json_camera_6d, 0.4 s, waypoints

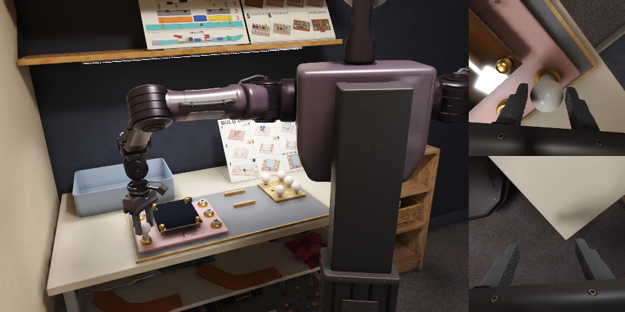R 587 55 1364, 4 94 34, 28 -33 90, 69. L -289 229 1170, 4 94 34, -43 32 -85, 46. Base. Camera 1459, -4 -94 -34
{"right": {"position": [0.587, 0.055, 1.364], "rotation": [-0.960, -0.057, 0.274, 0.277, -0.333, 0.901], "gripper": 0.069}, "left": {"position": [-0.289, 0.229, 1.170], "rotation": [0.903, 0.110, -0.415, -0.428, 0.320, -0.845], "gripper": 0.046}, "base": [0.000, 0.000, 0.000]}

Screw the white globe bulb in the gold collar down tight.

{"right": {"position": [0.588, 0.055, 1.364], "rotation": [-0.961, -0.061, 0.270, 0.274, -0.332, 0.903], "gripper": 0.069}, "left": {"position": [-0.289, 0.230, 1.171], "rotation": [0.901, 0.111, -0.419, -0.431, 0.321, -0.843], "gripper": 0.043}, "base": [0.000, 0.000, 0.000]}
